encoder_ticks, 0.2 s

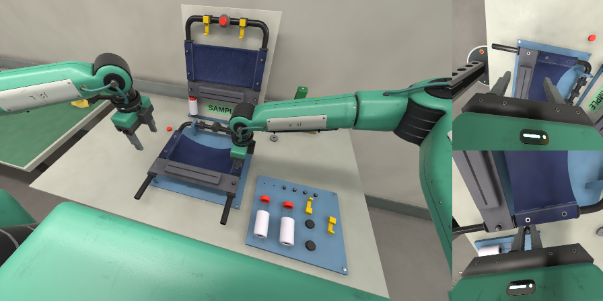R joints 95 7 -108 97 -88 72 -1, 500 70 928, 0 0 -100, 100 -1 0, 13. L joints 114 77 -110 128 -84 89 -41, 430 369 1050, 0 0 -100, 100 -1 0, 72. Torso joints 667. Base. Head 15 51. Camera 129 22 1452, 61 16 -78, 26 -97 0
3126,2132,815,3156,1047,2866,2041,13,3342,2925,794,3501,1087,3064,1584,72,667,0,0,2048,2219,2625

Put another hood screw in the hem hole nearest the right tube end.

3115,2123,810,3144,1040,2860,2040,0,3341,2925,794,3501,1087,3064,1583,72,667,0,0,2048,2219,2625
